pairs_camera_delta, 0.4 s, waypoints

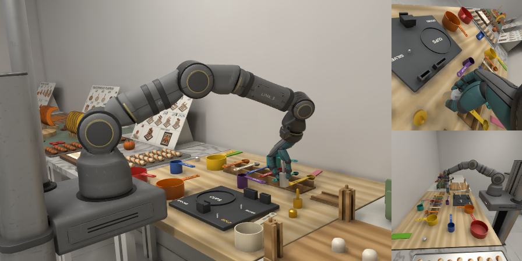R 256 133 1178, 22 98 -2, -58 14 80, 20, tips 13 22 104, 18 55 105, 3 55 105. Base. Camera 444, -6 -98 -19

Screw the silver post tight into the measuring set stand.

position x=+0 y=-5 z=-1 grip=-14 thumb thumb_x=+0 thumb_y=+8 thumb_z=-2 index index_x=+0 index_y=-5 index_z=-1 middle middle_x=+1 middle_y=-3 middle_z=-2
